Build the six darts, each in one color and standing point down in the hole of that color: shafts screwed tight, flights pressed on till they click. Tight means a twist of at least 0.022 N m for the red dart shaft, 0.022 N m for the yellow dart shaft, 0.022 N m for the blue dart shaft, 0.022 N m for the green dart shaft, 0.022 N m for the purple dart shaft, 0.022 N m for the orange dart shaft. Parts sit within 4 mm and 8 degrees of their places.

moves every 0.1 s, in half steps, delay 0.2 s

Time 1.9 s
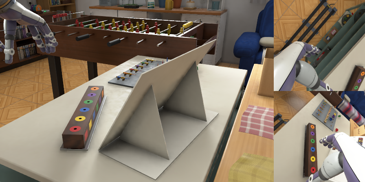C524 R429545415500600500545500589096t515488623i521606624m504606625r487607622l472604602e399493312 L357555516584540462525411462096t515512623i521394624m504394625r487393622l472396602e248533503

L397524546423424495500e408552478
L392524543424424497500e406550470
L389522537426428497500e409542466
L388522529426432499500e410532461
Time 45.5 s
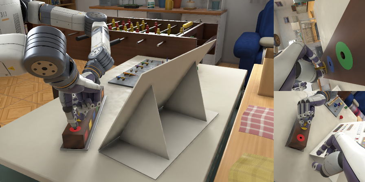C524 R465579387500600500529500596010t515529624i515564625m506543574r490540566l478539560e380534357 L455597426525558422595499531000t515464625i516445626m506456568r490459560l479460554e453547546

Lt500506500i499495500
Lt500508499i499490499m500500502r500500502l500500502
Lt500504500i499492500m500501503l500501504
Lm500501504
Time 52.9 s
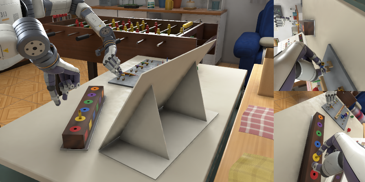C524 R446579418500600500529500596010t515529624i515564625m506543574r490540566l478539560e370532356 L479602538563571468545500589000t515462625i517445626m507456569r490460561l479461555e412531628

L500496500
hold
hold
L498494492501498504500
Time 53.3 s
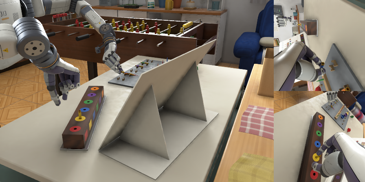C524 R446579418500600500529500596010t515529624i515564625m506543574r490540566l478539560e370532356 L479599538563571468545500589000t515462625i517445626m507456566r490459560l479459554e412529628

L499488484502494508500
L495476468504490511500
L493466457506484517500
R500500500 L489456445507480523500e544418456
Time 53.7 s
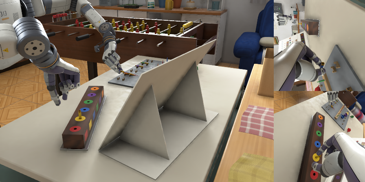C524 R446579418500600500529500596010t515529624i515564625m506543574r490540566l478539560e370532356 L479597536561573471543501591000t515462625i517445626m507456566r490459560l479459554e413527627

L487452439510478527500e547412443
L488450433510476529500e548402427
L488450433508476529500e543394413
L489456435508476529500e534402409
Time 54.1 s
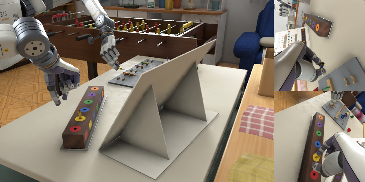C524 R446579418500600500529500596010t515529624i515564625m506543574r490540566l478539560e370532356 L476589525552584483530501596000t515462625i517445626m507456566r490459560l479459554e422512618

L489464435506474529500
L489478437504476530500
L489486439502476528500
L489494437500476529500
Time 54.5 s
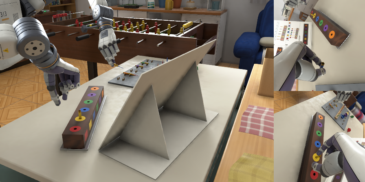C524 R446579418500600500529500596010t515529624i515564625m506543574r490540566l478539560e370532356 L473581511535594495512501599000t515462625i517445626m507456566r490459560l479459554e429492600

L489496435498476529500t502491497i501509497r500499499
L489498437498476531500
L489500439498476529500
L489500439496476529500
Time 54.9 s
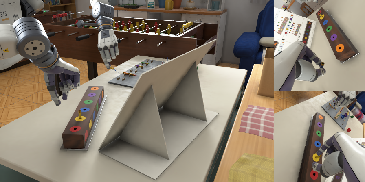C524 R446579418500600500529500596010t515529624i515564625m506543574r490540566l478539560e370532356 L470580498515599499495501600000t515462625i516445626m507456566r490459559l479459554e435485585

L489500437494476528500
L489500439494478528500
L490500441492478528500
L490500441489476527500
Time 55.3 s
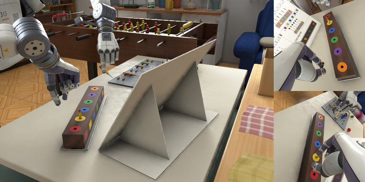C524 R446579418500600500529500596010t515529624i515564625m506543574r490540566l478539560e370532356 L467580486494600497477501597000t515462625i516445626m507456566r490458559l479459554e439485573

L490502441489476527500
L487502439489476527500
L487504439489476527500
L490506441487476525500
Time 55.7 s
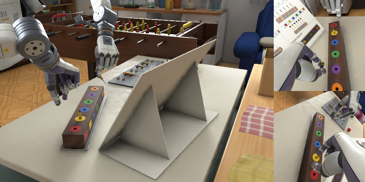C524 R446579418500600500529500596010t515529624i515564625m506543574r490540566l478539560e370532356 L465580473475596488461501592000t515462625i516445626m507456566r490458559l479459554e443489565

L488508443485476526500
L488510443483476526500
L486514444483476524500e518538478
L488516441480476522500e518540478
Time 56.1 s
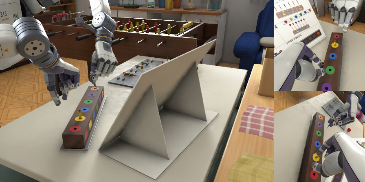C524 R446579418500600500529500596010t515529624i515564625m506543574r490540566l478539560e370532356 L461581460461588474446501584000t515462625i516445626m507456566r490458559l479459554e446494559

L486516442480476522500
L487514449484478520500
L489512457485482517500
L492508469488486513500
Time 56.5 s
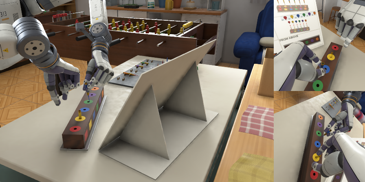C524 R446579418500600500529500596010t515529624i515564625m506543574r490540566l478539560e370532356 L458584447453576456432501574000t515462625i516445626m507456566r490458559l479459554e450502555

L496506478493490507500
hold
hold
hold
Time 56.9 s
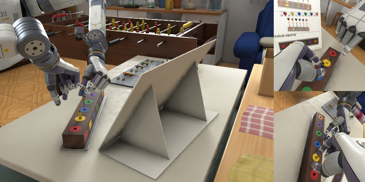C524 R446579418500600500529500596010t515529624i515564625m506543574r490540566l478539560e370532356 L457585441452569447426500567000t515462625i516445626m507456566r490458559l479459554e452510553

hold
L500502500
L500506500498500498500
L500512500
L500518502500500498500
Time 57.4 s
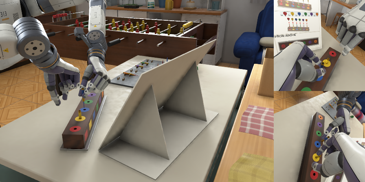C524 R446579418500600500529500596010t515529624i515564625m506543574r490540566l478539560e370532356 L457585441452569446426500567000t515462625i516445626m507456566r490458559l479459554e453511553

L500520500
L500518498
L500514498
L500508500
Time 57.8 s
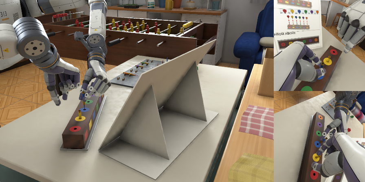C524 R446579418500600500529500596010t515529624i515564625m506543574r490540566l478539560e370532356 L457589441453570446426502567000t515462625i516445626m507456566r490458559l479459554e453514554

hold
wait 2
L500502500
L500504500
L500506500
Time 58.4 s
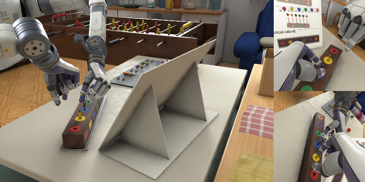C524 R446579418500600500529500596010t515529624i515564625m506543574r490540566l478539560e370532356 L457590441453570446426502567000t515462625i516445626m507456566r490458559l479459554e454516553

L500508500
L500508500
L500506500
hold
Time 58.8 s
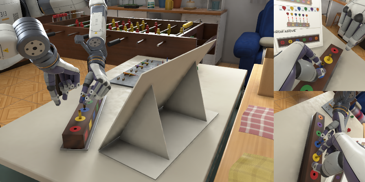C524 R446579418500600500529500596010t515529624i515564625m506543574r490540566l478539560e370532356 L457591441453570446426502567000t515462625i516445626m507456566r490458559l479459554e454517553

hold
hold
L500502500
L500502500502500500500
L500506500504500499500
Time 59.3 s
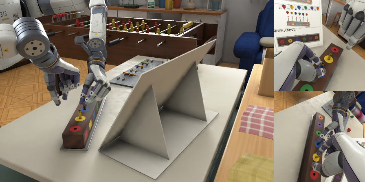C524 R446579418500600500529500596010t515529624i515564625m506543574r490540566l478539560e370532356 L457592441453570446426502567000t515462625i516445626m507456566r490458559l479459554e454518553

L500508500
L500514500502500500500
L500518500
L500516500
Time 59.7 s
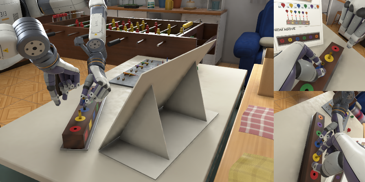C524 R446579418500600500529500596010t515529624i515564625m506543574r490540566l478539560e370532356 L457594441453571447426501567000t515462625i516445626m507456566r490458559l479459554e454517552

L500512500
hold
hold
hold
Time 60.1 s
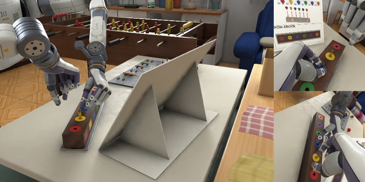C524 R446579418500600500529500596010t515529624i515564625m506543574r490540566l478539560e370532356 L457596441453571447426501567000t516462625i516445626m507456566r490458559l479459554e454520552

Lt500496499i501505499
Lt499500500i500501500
Lt500502500i500498500
Lt500505500i500496499
Lt500511500i499489499m500500502r500500502l500501501
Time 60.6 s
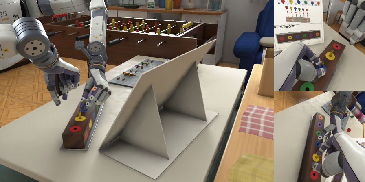C524 R446579418500600500529500596010t515529624i515564625m506543574r490540566l478539560e370532356 L457596441453571447426501567000t517462625i516444627m507456566r490458559l479459554e454520552

Lt498511499i498489498m500500505r500502503l500501502
Lt497510499i498490498r500502504
Lt497507499i498493499m500500505r500502503l500500502
Lt497502500i499498500m499500504r499500504l500501504
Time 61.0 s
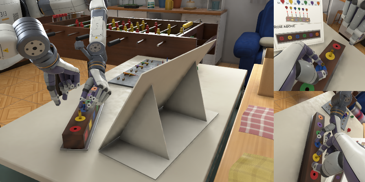C524 R446579418500600500529500596010t515529624i515564625m506543574r490540566l478539560e370532356 L457596441453571447426501567009t517470625i516437625m507456568r491459560l479460555e454520552

Lt499494500i501501501m499500502
Lt499491499i501504500m500500498r500499499l501500500
Lm500500497r500500497l501499497
L502498500t499495499m500500497
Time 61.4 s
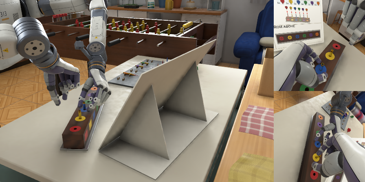C524 R446579418500600500529500596010t515529624i515564625m506543574r490540566l478539560e370532356 L457596441453571447426501567015t516474624i515432624m506457573r490460565l478461559e454520552

L505488503m500500497r500500497l500500498
L508474509m500500497l500500498
L511460514m500500497r500499498l500499498
L513458514t499505501i499500501m500500506r500500505l500501504
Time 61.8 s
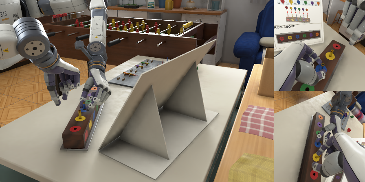C524 R446579418500600500529500596010t515529624i515564625m506543574r490540566l478539560e370532356 L457596441453571448426500567005t516466623i516435624m506457570r490460562l479460556e454519552

L510466510t500502501i500498501m500500506r500500505
L506482507t500499500i500502500m500500503r500499502l500501502
L503492504t500501500i500499500m500499502r500499502l500500502
Lt500497499i500504499m500500499r500500499l501500500
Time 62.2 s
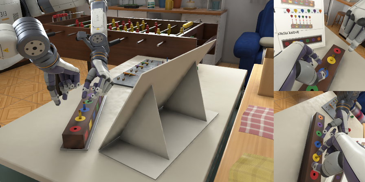C524 R446579418500600500529500596010t515529624i515564625m506543574r490540566l478539560e370532356 L460588444453571447426501567008t515469624i515434625m506457572r490460564l478461558e453512554

Lt500502500i500499500m500500502r500500502l501500502
Lt500497500i500503500m500500499r500500499l501500499
L501500506502502498500t500498500i500502500m500500497r500500497l500500498
L505500515503504495500r500500497
L512502536506508491500t499505501i499499501m500500502r500500502l500500501
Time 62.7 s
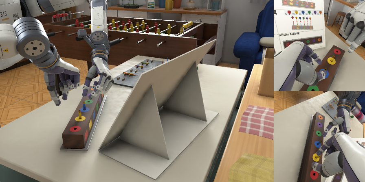C524 R446579418500600500529500596010t515529624i515564625m506543574r490540566l478539560e370532356 L460587444453571447426501567007t515467623i516435625m506457573r490460565l479461559e453512555

L518504559511514485500m500500502r500500502
L524504579514520481500t500505501
L527504590518522478500m500500502r500500501l500500501
L529506598520524478500
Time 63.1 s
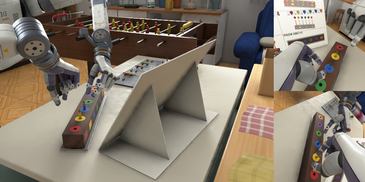C524 R446579418500600500529500596010t515529624i515564625m506543574r490540566l478539560e370532356 L462588451455576454430502571008t515469624i515436626m507457572r490460565l479461559e452508558

L529506600520526478500
L529508602519526476500
L527508603517526474500
L527506603515526472500
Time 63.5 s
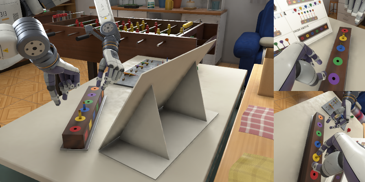C524 R446579418500600500529500596010t515529624i515564625m506543574r490540566l478539560e370532356 L468589472462588471443502582010t515471624i515435626m507457574r490460566l479461559e448500567

L527506603515526472500
L527508603512526471500
L527508601512526471500
L527510603510526471500
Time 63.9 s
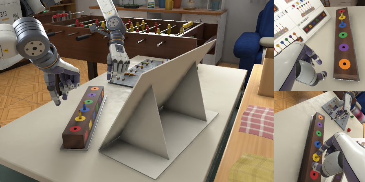C524 R446579418500600500529500596010t515529624i515564625m506543574r490540566l478539560e370532356 L474591494476596487459502591010t515471624i515435626m507457574r490460566l479461559e444496577

L525510603510526471500e471520577
L525508603508526470500e465542595
L526508605506526470500e458558603
L526510607504524471500e450574604
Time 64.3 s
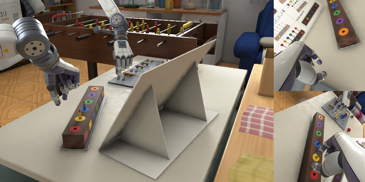C524 R446579418500600500529500596010t515529624i515564625m506543574r490540566l478539560e370532356 L480593515496600497477502597010t515471624i515435626m507457574r490460566l479461559e438497591

L526510605502524469500e443582598
L526512607502524469500e441578582
L526512607500526469500
L528510606500526469500
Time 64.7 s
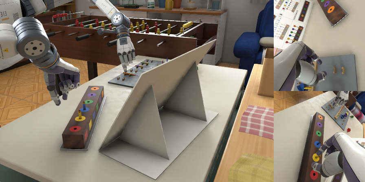C524 R446579418500600500529500596010t515529624i515564625m506543574r490540566l478539560e370532356 L487595537518598499496502600010t515471624i515435626m507457574r490460566l479461559e428512613

L528510605498524470500
L528512606496524470500
L527514609494526471500
L527512609492526469500
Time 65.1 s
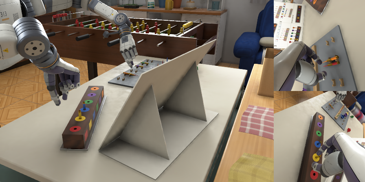C524 R446579418500600500529500596010t515529624i515564625m506543574r490540566l478539560e370532356 L493597559538592493514501599010t515471624i515435626m507457574r490460566l479461559e416524625

L529512608492526469500
L527512603492524471500
L525510593493522475500
L521508573494518479500
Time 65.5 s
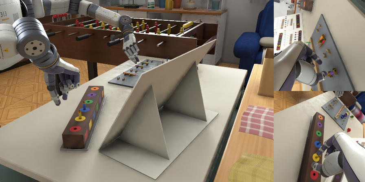C524 R446579418500600500529500596010t515529624i515564625m506543574r490540566l478539560e370532356 L499599581554582480532502595010t515471624i515435626m507457574r490460566l479461559e409532629

L516506550497512484500
L508504527498506492500
L504502509
hold
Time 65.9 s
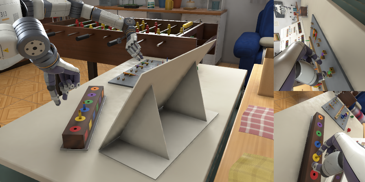C524 R446579418500600500529500596010t515529624i515564625m506543574r490540566l478539560e370532356 L503600597563571469544500590010t515471624i515435626m507457574r490460566l479461559e411537628

L500500500
hold
hold
L504506497500502500500
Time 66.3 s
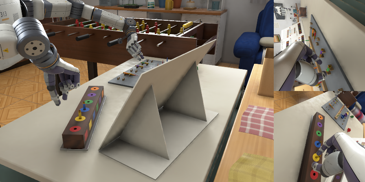C524 R446579418500600500529500596010t515529624i515564625m506543574r490540566l478539560e370532356 L504600598563571468545500589010t515471624i515435626m507457574r490460566l479461559e412538627

L509512496e516500490
L517520492
L521522492502500500500
L516522490
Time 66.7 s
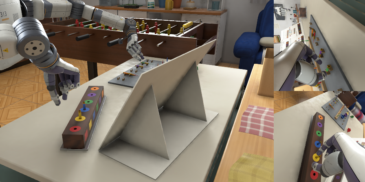C524 R446579418500600500529500596010t515529624i515564625m506543574r490540566l478539560e370532356 L504601598563571467546500589010t515471624i515435626m507457574r490460566l479461559e413538626

L513518493
L509510496
L505506497
hold
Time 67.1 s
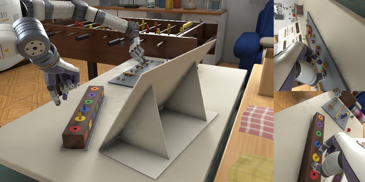C524 R446579418500600500529500596010t515529624i515564625m506543574r490540566l478539560e370533356 L508606596563571468546500589010t515471624i515435626m507457574r490460566l479461559e418540623

hold
hold
Lt500495500i501506500
hold
Lt500495500i501507500
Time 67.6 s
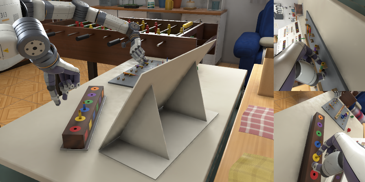C524 R446579418500600500529500596010t515529624i515564625m506543574r490540566l478539560e370533356 L509606596563571468546499589010t515471624i515435626m507457574r490460566l479461559e419540623

Lt500495500i501507500
Li501506500
Lt500496500i501507499
Lt500498499i501505498
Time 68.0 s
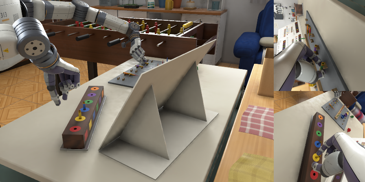C524 R446579418500600500529500596010t515529624i515564625m506543574r490540566l478539560e370533356 L509606596563571468546499589000t515465625i516443626m507457574r490460566l479461559e418540623

Lt500494498i501508497m500500498r500500498l500499498
L500498500m500500497r500500497l501500497
L500494500t501493498m500500497
L500486500m500500497r500500497l501500498
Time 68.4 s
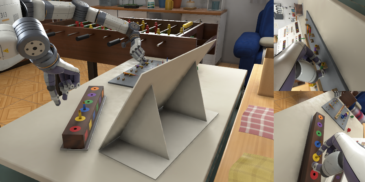C524 R446579418500600500529500596010t515529624i515564625m506543574r490540566l478539560e370533356 L509606596563571468546499589000t515464624i517446626m507457573r490460565l478461559e418540623

L500474500t501494498i501506498m500500497r500500497l500500498
L500468500t500495499i501505499m500500497l500499498
L500468500m500499498r499499498
L500478500
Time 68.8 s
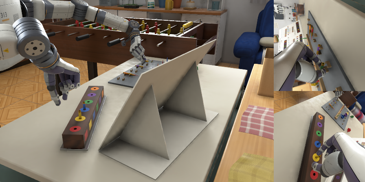C524 R446579418500600500529500596010t515529624i515564625m506543574r490540566l478539560e370533356 L509603596563571468546499589000t515464624i516446626m507457569r491460561l479461556e418539623

hold
L500498500
hold
hold
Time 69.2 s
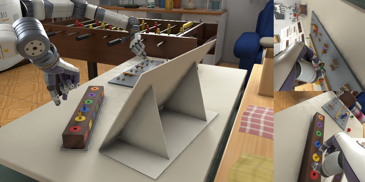C524 R446579418500600500529500596010t515529624i515564625m506543574r490540566l478539560e370533356 L509599596563571468546499589000t515464625i517445626m507456568r490459560l479460555e417537624

L499488496
L496474493500498502500
L494454483503498505500
L490438471504498507500
L484434452507496513500
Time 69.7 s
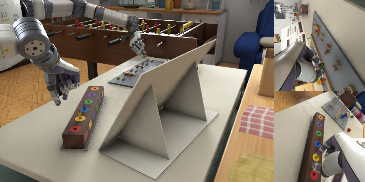C524 R446579418500600500529500596010t515529624i515564625m506543574r490540566l478539560e370533356 L508596595563571469545500589000t515464625i517445626m507456568r490459560l479460555e416536625

L478442435508492519500
L472460414511490524500e498460500
L469472400512490530500e514458489
L466482395513490532500
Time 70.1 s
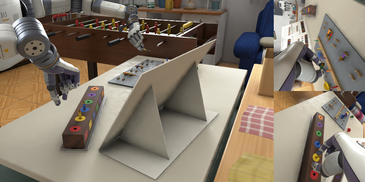C524 R446579418500600500529500596010t515529624i515564625m506543574r490540566l478539560e370533356 L505584584556579475541500591000t515464625i517445626m507456568r490459560l479460555e413529627

L466488393513488532500t501494498
L465488391511488532500
L466492393511488532500
L466494393509488533500
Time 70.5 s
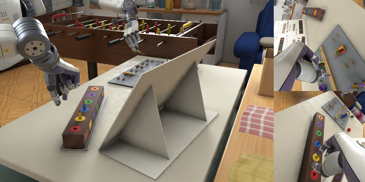C524 R446579418500600500529500596010t515529624i515564625m506543574r490540566l478539560e370532356 L497581563538591487534499594000t515464625i517445626m507456568r490459560l479460555e417521624

L466496393509488533500e550462447
L466498395509488533500
L466498393509490533500
L468500392509488533500
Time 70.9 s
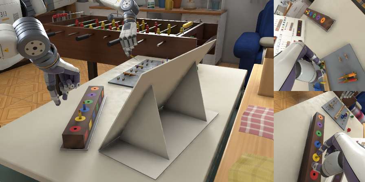C524 R446579418500600500529500596010t515529624i515564625m506543574r490540566l478539560e370532356 L490580544519598495527500596000t515464624i517445626m507456568r490459560l479460555e427515615

L468500396507488533500
L466500397505488534500
L466500397505488534500
L466500395505488534500
